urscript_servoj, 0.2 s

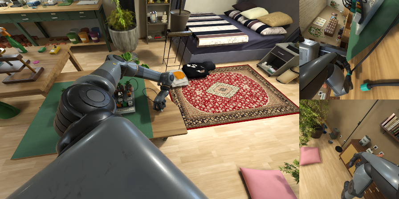R joints 135 94 -131 121 -90 106 -40, 391 -338 297, -1 0 -100, -20 -98 0, 28, tips 17 16 108, 27 77 109, 6 44 75, -13 40 67. L joints 52 58 -84 67 -53 99 -2, 405 223 25, -21 -53 -82, 98 -7 -21, 0, tips 16 -36 107, 25 -58 109, 6 -45 63, -14 -43 56. Torso joints 620. Base. Head 43 54. Camera 103 49 624, 42 40 -81, 68 -73 0
servoj([2.3498, 1.6400, -2.2862, 2.1197, -1.5767, 1.8463, -0.6972]) # right
rq_move(182) # right
set_thumb([0.017, 0.016, 0.108]) # right
set_index([0.027, 0.077, 0.109]) # right
set_middle([0.006, 0.044, 0.075]) # right
set_ring([-0.013, 0.040, 0.067]) # right
servoj([0.9057, 1.0153, -1.4692, 1.1730, -0.9309, 1.7279, -0.0343]) # left
rq_move(255) # left
set_thumb([0.016, -0.036, 0.107]) # left
set_index([0.025, -0.058, 0.109]) # left
set_middle([0.006, -0.045, 0.063]) # left
set_ring([-0.014, -0.043, 0.056]) # left
set_torso([0.620])
set_base([0.000, 0.000, 0.0000])
set_head([0.7518, 0.9507])

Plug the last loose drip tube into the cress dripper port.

rq_move(181) # right
set_index([0.026, 0.077, 0.108]) # right
servoj([0.9097, 1.0236, -1.4656, 1.1848, -0.9278, 1.7334, -0.0272]) # left
rq_move(254) # left
set_thumb([0.018, -0.041, 0.104]) # left
set_index([0.024, -0.051, 0.105]) # left
set_ring([-0.013, -0.043, 0.056]) # left
